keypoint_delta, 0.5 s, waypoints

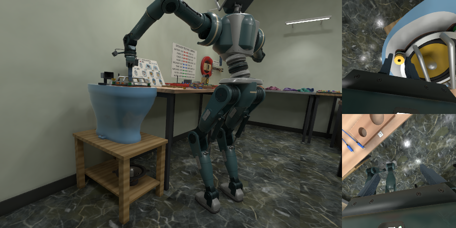R 485 -177 1612, 0 100 -1, 86 0 51, 110. L -237 -7 1018, 1 100 -1, -24 1 97, 33. Base. Camera 846, 1 18 98, 100 -5 0

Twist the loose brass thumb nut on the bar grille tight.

R500500500500499500500499500 L500499500506500468494501533 B500500500
